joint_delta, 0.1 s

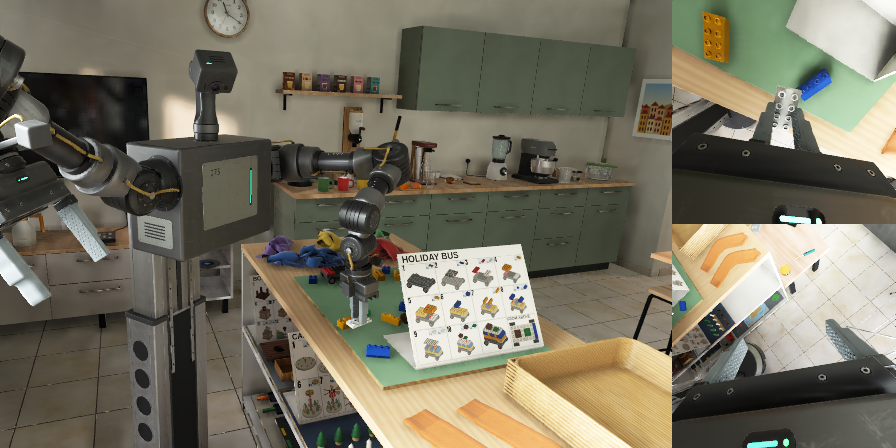R joints -6 122 1 66 -65 54 67, 456 -674 489, 49 27 -83, 40 -91 -6, 110. L joints 97 12 -118 110 -69 -2 70, 453 135 112, 2 11 -99, 90 -44 -3, 25. Torso joints 835. Base. Camera 975 -1013 702, -45 85 -26, 88 48 5

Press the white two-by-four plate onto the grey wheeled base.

R501499500501500499500500 L495598495600511456534475 B500500500
